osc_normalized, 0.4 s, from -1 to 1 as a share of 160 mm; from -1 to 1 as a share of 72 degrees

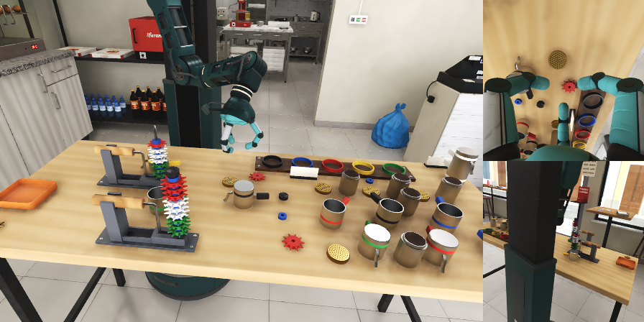R 255 343 120, 0 -1 -100, -97 22 0, 49, tips 0 -33 138, 28 16 137, -29 17 138. Base. Camera 967 594 521, -82 -27 -51, -33 94 3

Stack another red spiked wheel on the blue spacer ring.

[-0.163, 0.298, -0.399, 0.001, 0.000, -0.007, 0.34, 0.000, 0.000, 0.000, 0.000, 0.000, 0.000, 0.000, 0.000, 0.000, 0.000, 0.000, 0.000]
